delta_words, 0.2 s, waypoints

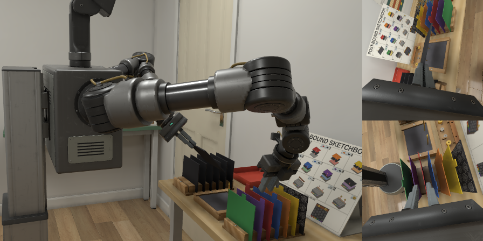R 272 384 1080, -21 87 45, 92 2 40, 20. L 52 328 1370, 76 61 -21, -65 71 -28, 3. Base. Camera 544, 1 17 99, 100 -3 0

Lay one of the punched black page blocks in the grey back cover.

R away 1 L right 11 down 16 near 14 tipaway 2 tipright 7 close 3 B500500500
